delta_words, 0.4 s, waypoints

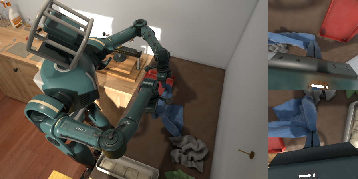R 106 846 581, 17 99 -5, -24 -1 -97, 3. L 176 846 782, 17 98 -4, 32 -1 95, 2. Base. Camera 1017, 0 75 66, 100 -1 0

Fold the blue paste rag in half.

R left 1 up 7 tipright 1 close 2 L left 2 up 7 away 1 tipright 1 open 1 B500500500
